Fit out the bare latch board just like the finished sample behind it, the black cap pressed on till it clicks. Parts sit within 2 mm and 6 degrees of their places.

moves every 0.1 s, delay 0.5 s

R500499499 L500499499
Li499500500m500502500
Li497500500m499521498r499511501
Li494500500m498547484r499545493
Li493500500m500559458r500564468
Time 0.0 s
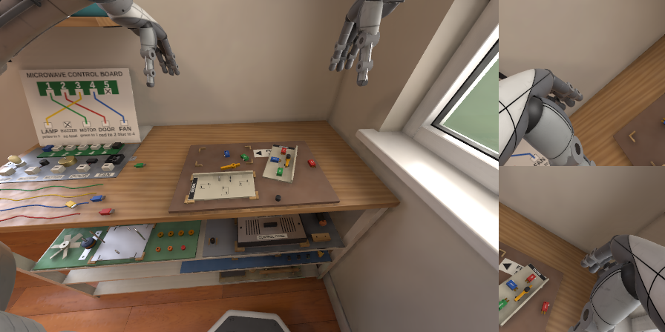C541 R551520347500600500507500600104t509490633i525612635m507613635r489613631e623501289 L444528376500600500493500400104t509510633i525388635m506387635r489387631e377523308

Lm501543453r501555443
Li497500500m502519466r502526448
hold
Lm500502493
Lt500498501i499503501m500500495r500500498
L503502498t501494501i500507501m500500496
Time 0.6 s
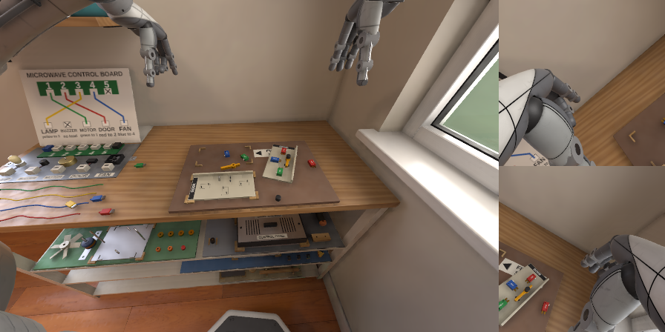C541 R550520347500600500507500600104t509490633i525612635m507613635r489613631e623501289 L444528376500600500493500400078t509510633i518387634m505444608r487443614e377523308

L506508497500498500500t501491501i500510501
L510516495500497500500t501490500i500510500
L515524493500495500500i500510500
L520530492500494500500i500510500
L522535491500493500500t500498498i500511500
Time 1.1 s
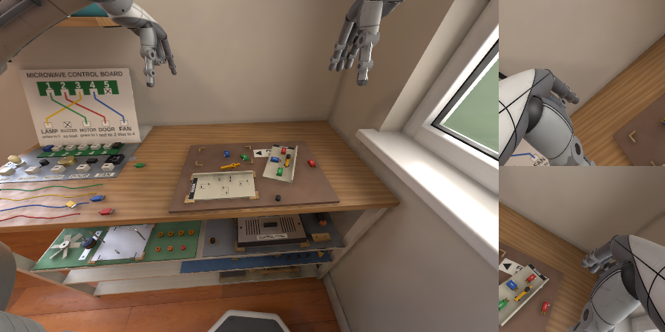C541 R550520347500600500507500600104t509490633i525612635m507613635r489613631e623501289 L444529375500600500493500400070t509509633i516391635m506453581r489456572e377523308

L524537491500493500500t501495500i500511500
L524537491500493500500t501491500i500511500
L524537491500493500500t502489500i500511500
L524537490500493500500t502489500i500511500
L524537490500494500500t502489500i500506500e514508513
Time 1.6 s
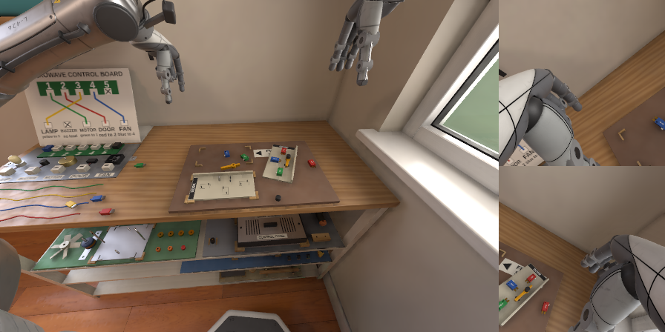C541 R550520347500600500507500600104t509490633i525612635m507613635r489613631e623501289 L452542373500600500502500400051t511498634i516408636m507453581r489456572e379528312

L524537491500494500500t502491501i500506500e515503512
L523537491500493500500t501492501i500504500e517503513
L524538490500493500500t501492500i500504500e519503514
L523536491500493500500t500499499i500503499e521506515
L523535491500493500500t501491498i501511497m500500498r500500498e522504515
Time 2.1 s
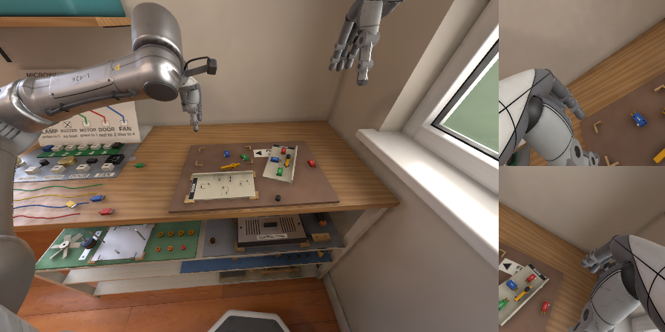C541 R550520347500600500507500600104t509490633i525612635m507613635r489613631e623501289 L463560369500600500514500401031t513485634i516423636m507453580r489456572e383535317

L520530492500494500500t500499500i499500500m500500499r500501500e521501513
L516520493500495500500t500497501i499498501m500500501
L511513494500497499500t500499500i500499500m500500501r500500501
L506511496t501488497i502511497m500500498r500499498
L502508498500499500500t500498500i500499500m500499500r500499500
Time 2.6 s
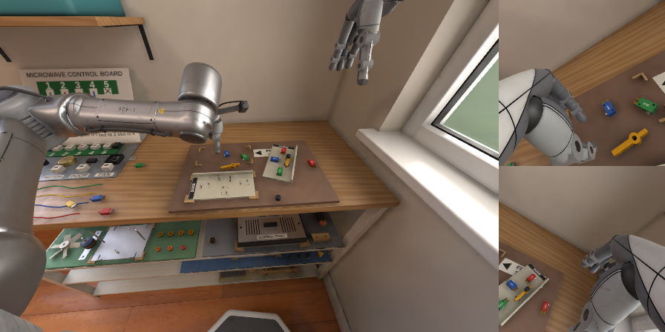C541 R550519347500600500507500600104t509490633i525612635m507613635r489613631e622500289 L477581364500600500527500404017t514475634i517430635m507453580r489456571e395536326

L500504499t500501501m500500501
hold
hold
hold
hold
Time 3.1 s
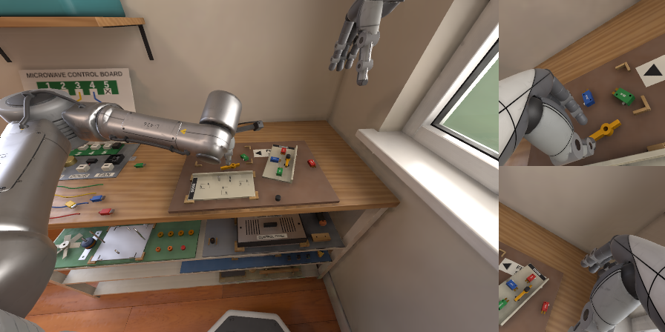C541 R550520347500600500507500600104t509490633i525612635m507613635r489613631e622501289 L482590362500600500532500405004t516465633i518436634m507453579r489456570e401539329

hold
L499498499
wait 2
L500501499t500499500
L500511499
L501520500t501493499i501505499m500500499r500500499
L500520500t500498500i499500500r500501500
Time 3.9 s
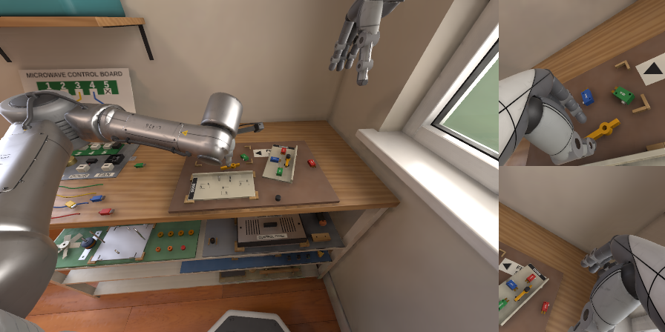C541 R550520347500600500507500600104t509490633i525612635m507613635r489613631e622501289 L482590362500600500532500405013t515470634i517429635m507453581r489456571e401539329

L500514500t500497499i500502499
Lt501491498i501508498m500500498r500500498
Lt500501500i500498500m500500501r500499500
Lt500495499i500503500m500500499r500500499
R500500500 L499503500t501489497i501507498m500500497r500500497
Lt501484495i502514496
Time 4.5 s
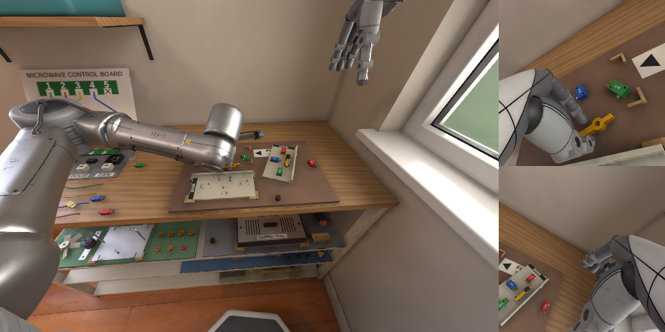C541 R550520347500600500507500600104t509490633i525612635m507613635r489613631e622501289 L482597362500600500532500405008t516466634i517431635m507453580r489457571e401544330

L500501499501498500500t501484495m500500497e502496501
L500499500501496500500t501487496m500500497r500500497e503490501
L500498499t500488496i501508497m500500497
Lt500489497i501509497m500500497r500499497
Lt500489497m500500497r500499497
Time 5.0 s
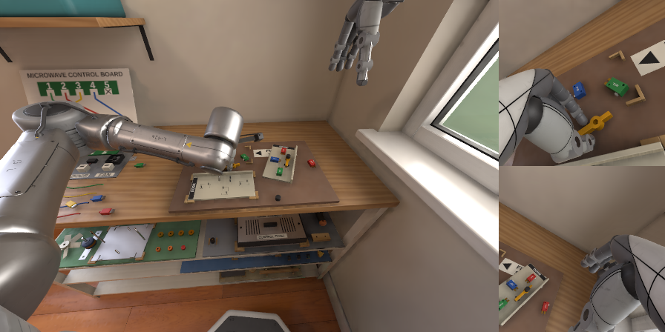C541 R551520347500600500507500600104t509490633i525612635m507613635r489613631e622501289 L482597362500600500532500405005t516465634i517435634m507453579r489457570e401544330

L499499499t500488497m500500497r500499497
Lt500488496i502511496m500500497r500499497
Lt500488496m500500497
L500497499t500488496i502512496m500499497r500499498
L500488499t500487496r500499499
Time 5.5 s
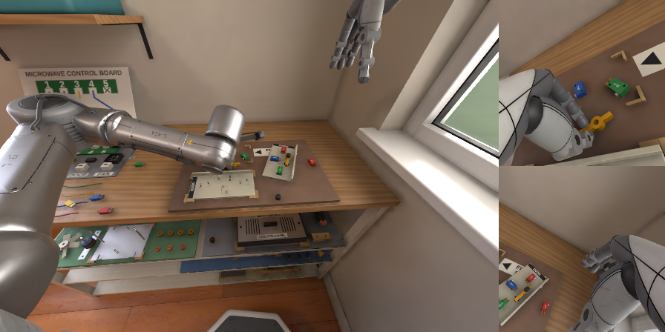C541 R551519347500600500507500600104t509490633i525612635m507613635r489613631e622500289 L482596362500600500535500406000t517460633i518440633m507453573r489456564e402540330

L500479499500502500500t500487496
L499475498500509500500t500486495r500499500
L499477496500518500500t500486495i502513495
L499485494500529500500t500486495
L500492492500539499500t500486495e465499479
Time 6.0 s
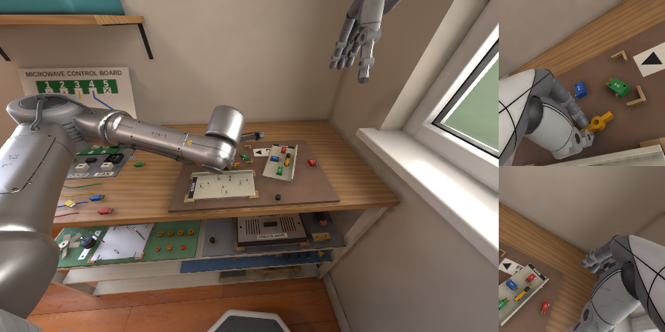C541 R551519347500600500507500600104t509490633i525612635m507613635r489613631e622500289 L482595362500600500535500406000t517460633i518440634m507452568r489454560e402540330

L499498492500545499500t500486495
L498499491500548499500t500486495
L498500491500548499500t500486495
L499499491500548499500t500487495
L500499491499548499500t500487495
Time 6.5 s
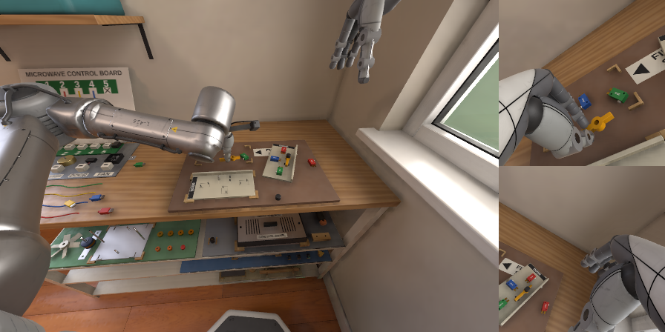C541 R551519347500600500507500600104t509490633i525612635m507613635r489613631e622500289 L482586360500600500505500400000t517460633i518440634m507452568r489453560e392535324

L500499492499549499500t499487495
L499499492499548499500t499486495
L499499492499548499500t499486495
L500499491499549499500t499486495
L501499491499549499500t499486496
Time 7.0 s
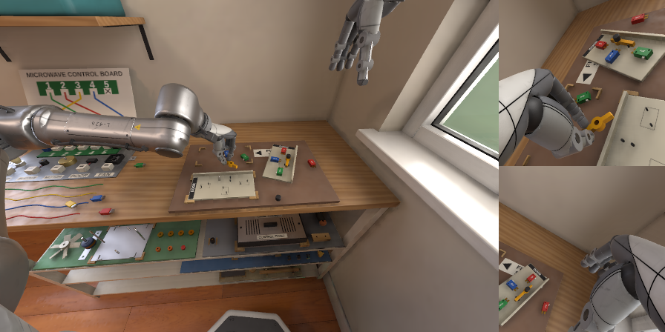C541 R551519347500600500507500600104t509490633i525612635m507613635r489613631e623501289 L482586356499600500428499430000t517460633i518440634m507452568r489453560e378535313

L501499490499549500500t499486496e527515525
L501499490499549500500t499486495e533511527
L501499491499549501500t499486495
L501500491499548501500t499486495
L501500491499548501500t499487495
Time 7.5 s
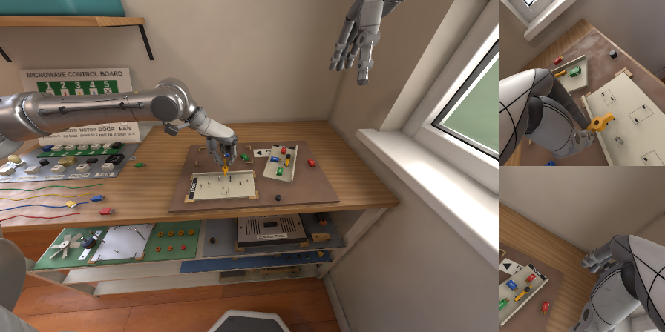C541 R551519347500600500507500600104t509490633i525612635m507613635r489613631e623501289 L481586352500600501400500510000t517460633i518440634m507452568r489453560e381537316

L500500491499546502500t499487495e539506521
L500500492499539502500t499487495e533503516
L500502493499530502500t499487496e525503511
L500507495500519501500t499487496
L500510497500511501500t499487496
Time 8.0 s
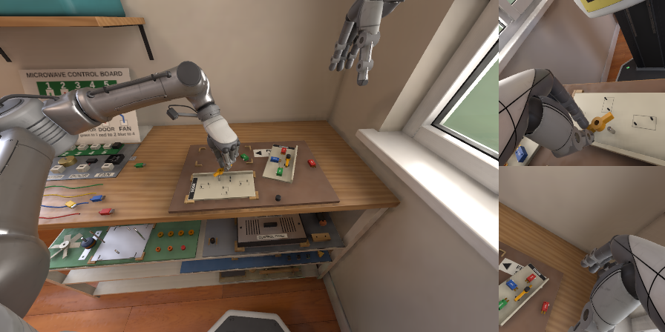C541 R551520347500600500507500600104t509490633i525612635m507613635r489613631e622501289 L481586348501600501443500582000t517460634i518440634m507452568r489453560e397543328

Lt499486495i503514495
L500502499t499486495
Lt498486495
Lt498486495
L499499499499499500500t499486495
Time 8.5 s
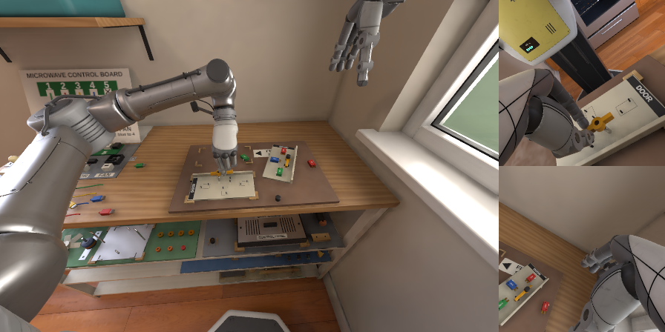C541 R551520347500600500507500600104t509490633i525612635m507613635r489613631e622501289 L481589345501600500494500600000t517460634i518440634m507452568r489453560e407545333

L499499500496495501500t499486495i501513494
L498500501493491501500t499486495
L499501500495492501500t499486495
L499502499t499486495
L499504498t499486495
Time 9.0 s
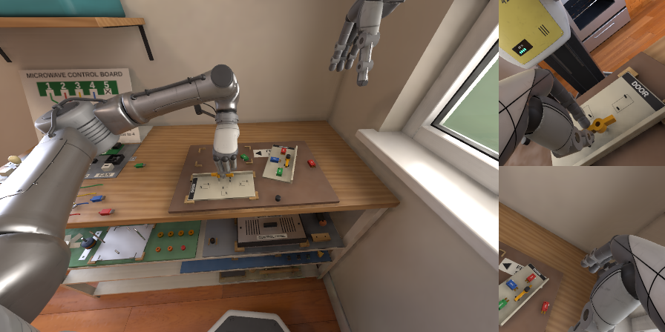C541 R551520347500600500507500600104t509490633i525612635m507613635r489613631e622501289 L481590345500600500496500600000t517460634i519440634m507452568r489453560e408546333

L499506499t499486495
L500505499t499486495
Lt499486495
Lt499486495
Lt499486495
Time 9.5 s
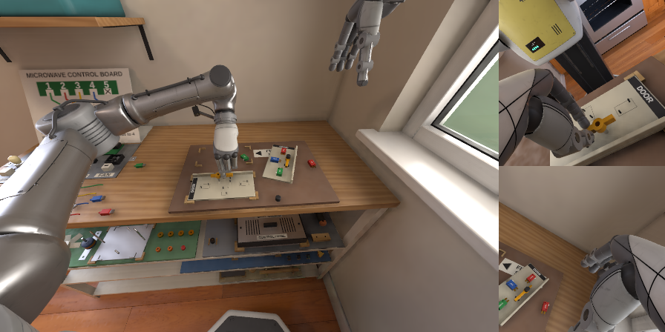C541 R551520347500600500507500600104t509490633i525612635m507613635r489613631e623501288 L481590345499600493486507599000t517460634i519440634m507452568r489453560e408546333

Lt499486495
L499500499499500499500t499485495
L499502499499499498500t499485495
L499504499t499485495
L499506499500500499500t499485495
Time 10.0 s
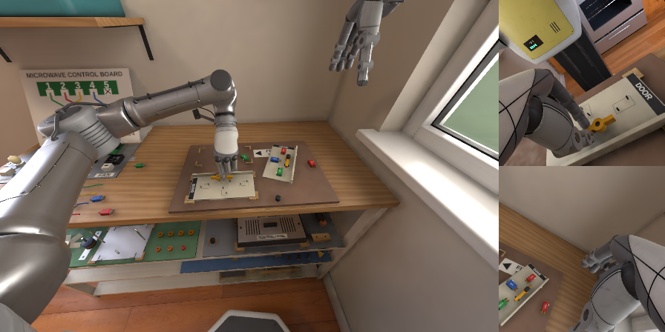C541 R551520347500600500507500600104t509490633i525612635m507613635r489613631e623501288 L481592345499600493486507599000t517460634i519441634m507452568r489453560e408548333

Lt499485495
Lt499485495
Lt499485495
Lt499485495
Lt500489496i501510496
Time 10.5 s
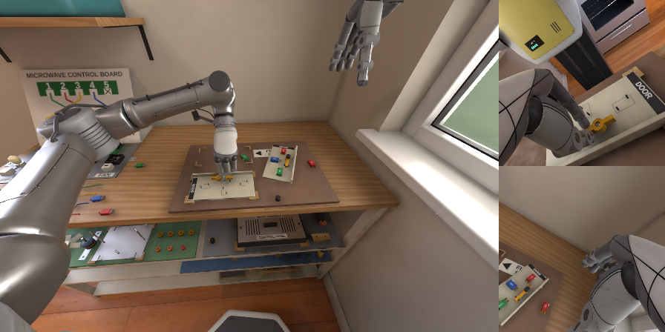C541 R551520347500600500507500600104t509490633i525612635m507613635r489613631e623501288 L481593345501600492485508599000t517460634i519441634m507452568r489453560e407549332

L500501499t500496499i500503499
L500502499t500501500i500499500
hold
Lt500501500i500499500
L499501498t500501500
L499501496t500503500i500498500
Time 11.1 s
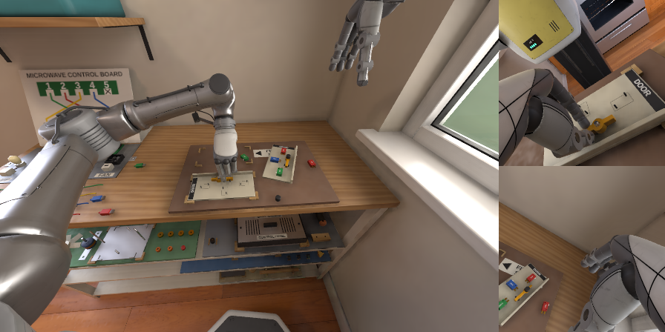C541 R551520347500600500507500600104t509490633i525612635m507613635r489613631e623501288 L481594345501600492486508599000t517460634i519441634m507452568r489453560e407550332

hold
Li500499500
Lt500501500i500501500
Li500502500
L500499499t500502500i500500499
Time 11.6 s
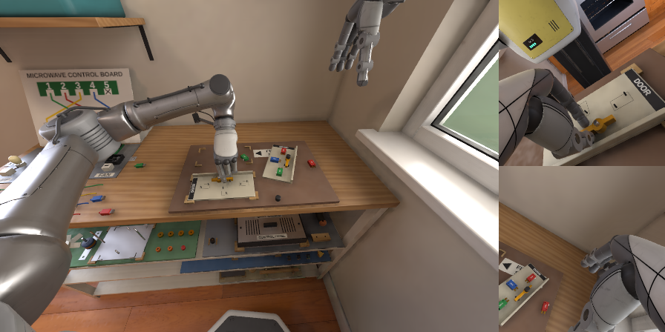C541 R551520347500600500507500600104t509490633i525612635m507613635r489613631e623501289 L481595345501600492486508599000t517461634i519438634m507452568r489453560e407550332

L500490499t499509500i499493500m500501505r500502504
L499480500500498500500t498510500i498491501r500503507e502487501
L499478506500491500500t499507501i498492502m500501508r500503507e498485499
L499482513500482501500t500501500i499495501m500500506r500501506
L497490522500471501500r500500504
L496497529500462502500r500500503
L496500533500457502500t500499500i499500500m499500502r500500502e480496490
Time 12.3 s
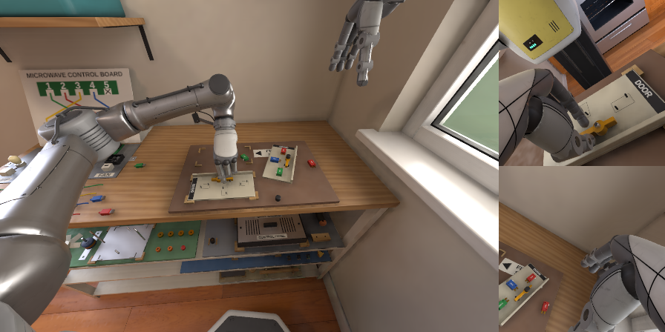C541 R551520347500600500507500600104t509490633i525612635m507613635r489613631e623501288 L481594344501600492486508599006t516466634i519437633m507452569r489454561e406549332

L497500535501455502500m499500502e479492488
L497499535502453502500m500500502e478491487
L497499535503453502500m500500502e479492487
L497498535504454502500e482490488
L497499533504456502500e486486489
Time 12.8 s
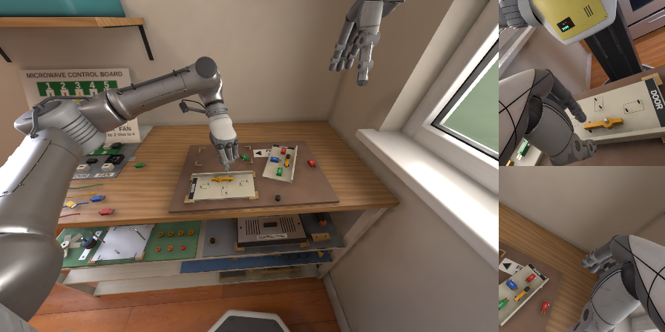C541 R551520347500600500507500600104t509490633i525612635m507613635r489613631e622501289 L480586353501600492449507586015t515472634i517427635m507453577r489456570e401544330

L498502527504463501500
L499505521503471501500
L499508513502481501500
L500511506502490500500
L500508501
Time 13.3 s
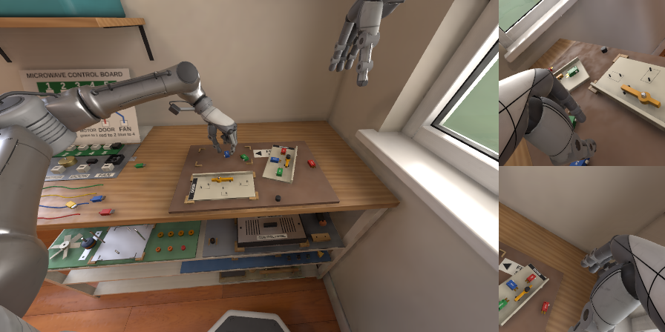C541 R551520347500600500507500600104t509490633i525612635m507613635r489613631e623501288 L479587372501600495402502522015t515471634i516427635m507453580r489456571e391539324

hold
L500499499501500500500
hold
L500501499
L500507499
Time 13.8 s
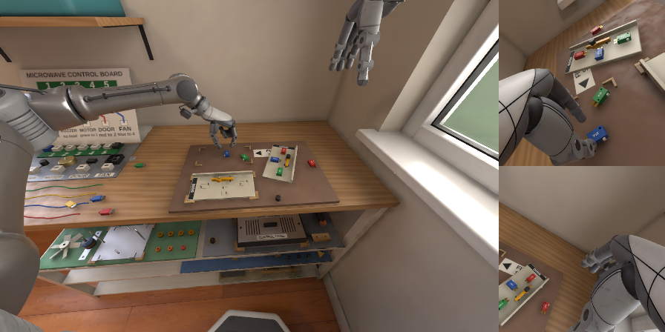C541 R551520347500600500507500600104t509490633i525612635m507613635r489613631e623501289 L478591382500600499403500476015t515471634i516427635m507453580r489456571e388536321

L501514499501500501500
L501515499
L500512499
hold
hold
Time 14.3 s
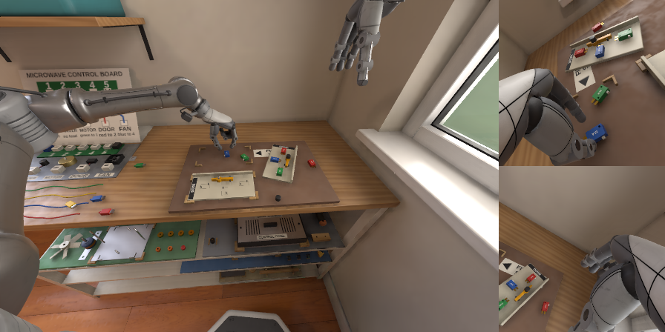C541 R551520347500600500507500600104t509490633i525612635m507613635r489613631e623501289 L478591382500600500403500476015t515471634i516427635m507453580r489456571e388537321

hold
Lt500499500i500501500
Lt500496500i500504500
hold
Lt501496500i501505500
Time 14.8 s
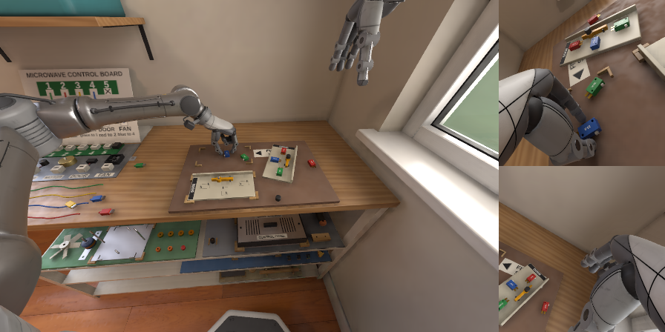C541 R551520347500600500507500600104t509490633i525612635m507613635r489613631e623501289 L478597383499600500403499476015t515471634i516427635m507453580r489456571e388539321

L500500499t501497500i501506500
Lt501497501i501507500
Lt501497500i501507499
Lt501496500i501509499
Lt501495500i501508499
L499494498t500496499i500506498
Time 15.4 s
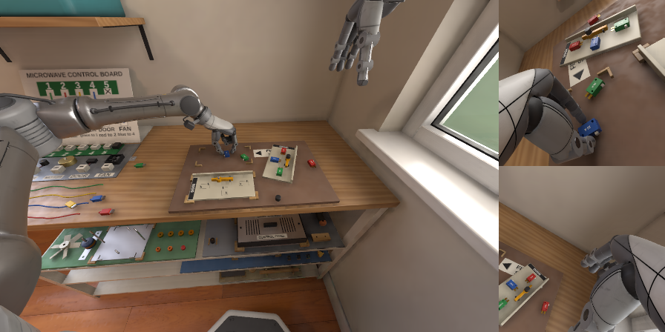C541 R551520347500600500507500600104t509490633i525612635m507613635r489613631e623501289 L478597383499600501403500476010t516467634i516429636m507453580r489456571e388539321

L499484498t501490497i502512496m500500497r500500498
L500476493t502483494i503517494r500500497e499487497
L501474483500501500500t502482493i503517494m500500496r500500497e496484494
L502480470500502500500t502482494i503518494m500500497r500500497
L503490457500504500500t502482494m500500497r500500497
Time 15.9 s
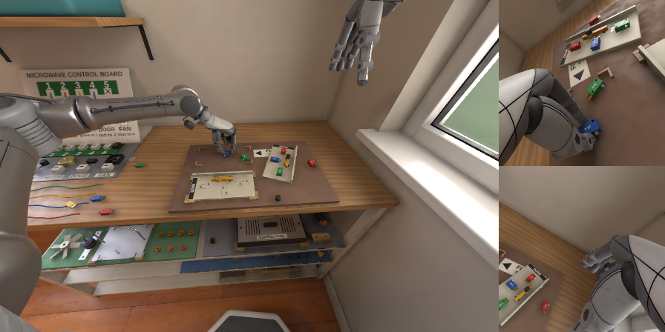C541 R551520347500600500507500600104t509490633i525612635m507613635r489613631e623501289 L478596382499600500403499476005t516464635i517434636m507453580r489456571e388539321

L503496449500505500500t502483494m500500497r500500497
L503499444499505499500t502483494m500500497r500499497
L504500442499505499500t502483494m500500497r500499497e483493483
L504500443499505500500t502483494m500500497r500499497
L504502448499505500500t502483494m500500497r500499497
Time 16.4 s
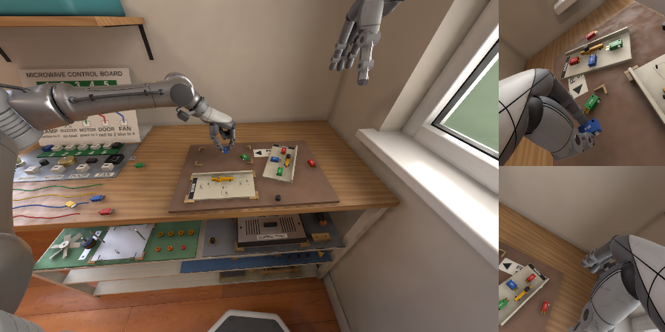C541 R551519347500600500507500600104t509490633i525612635m507613635r489613631e622500289 L479586371499600501402500478003t516463634i518435636m507453575r489456567e383532317

L503507458499504500500t502483494m500500497
L502511470t502483494m500499497r500499498
L502512482499502500500t502483494r500499499
L501510491t502483494
Lt502483494
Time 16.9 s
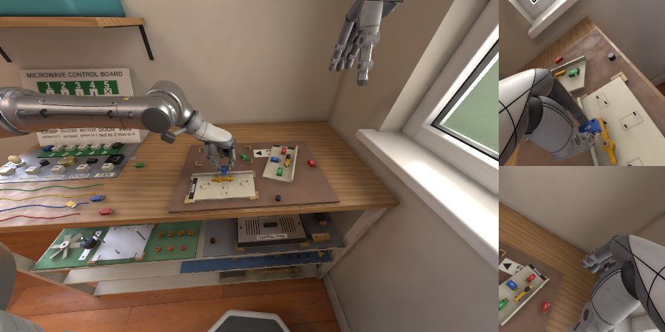C541 R551520347500600500507500600104t509490633i525612635m507613635r489613631e623501289 L481587346500600501401500486003t516463634i518435636m507453571r489455562e376529309

L500501498499500499500
L500499499
hold
hold
L501499500501498500500
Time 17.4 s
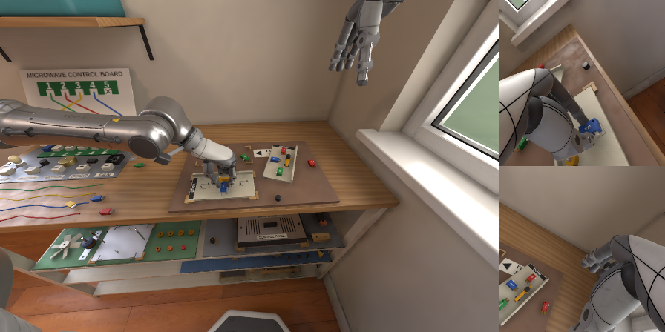C541 R551520347500600500507500600104t509490633i525612635m507613635r489613631e623501289 L481592335500600500401500490004t516463634i518435636m507452568r489454560e373531307

L501499502501496499500
L500500501
L500502500
L500505499501499500500
L500506499
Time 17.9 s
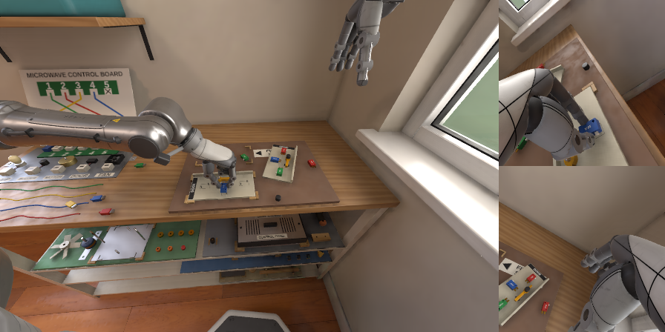C541 R551520347500600500507500600104t509490633i525612635m507613635r489613631e623501289 L482592335500600500401500489004t516463634i518435636m507452568r489454560e373531307

hold
L500501499
hold
hold
L500501499t502487496i501514495
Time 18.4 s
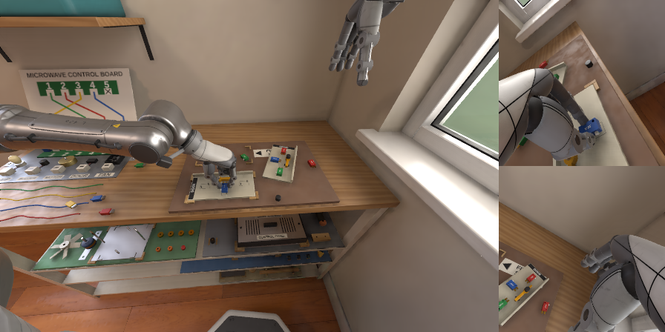C541 R551520347500600500507500600104t509490633i525612635m507613635r489613631e623501289 L482594335501600501401501485004t516463634i518435636m507452568r489454560e373533307

L500502499t501496499i500505499
L500502499t500501500i500499500
hold
Li500499500
Lt500501500i500499500
Lt500503500i500497500
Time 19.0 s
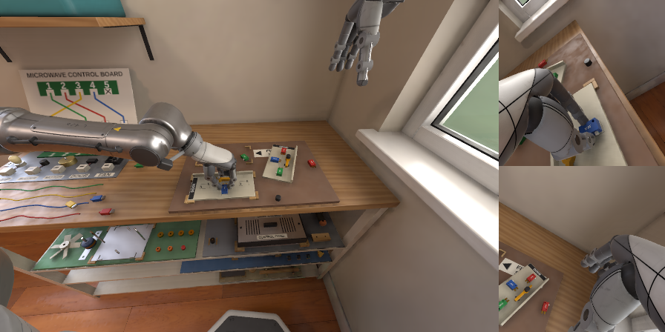C541 R551520347500600500507500600104t509490633i525612635m507613635r489613631e623501289 L482594335501600501401501485004t516463634i517435636m507452568r489454560e373534307

Lt499507500i500492500m500501503r500501503
Li499492499m500500505r500502506
Lt499504500i498493499m500503506r500502508
Li499498499m500501508r500502507
L501500499i499501500m500500506r500501505
Li500503500m500500503
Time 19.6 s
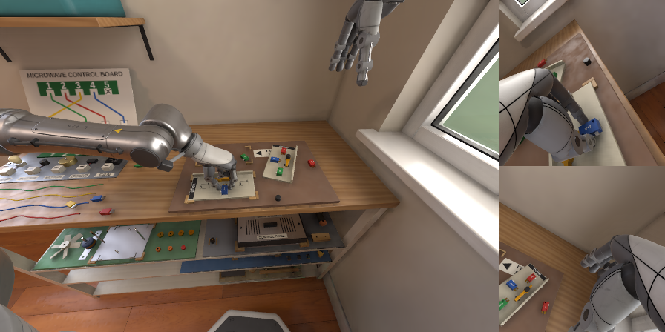C541 R551520347500600500507500600104t509490633i525612635m507613635r489613631e623501289 L482595335501600501401502485009t516467634i518432636m507452568r489454560e372534307

Lm500500502
Li500502500m500500502r500500501
hold
Rm500499500 Lt500499500
Ri497500500m499484499r500491501
